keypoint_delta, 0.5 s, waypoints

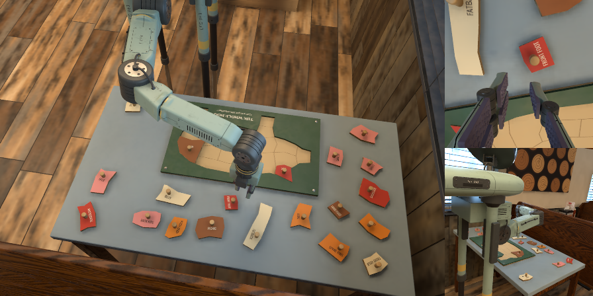R 71 996 452, 0 100 0, -93 0 37, 28. Base. Camera 1069, 0 86 51, 100 0 0

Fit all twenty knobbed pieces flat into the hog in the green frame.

R469512481499500500499499499 B500500500
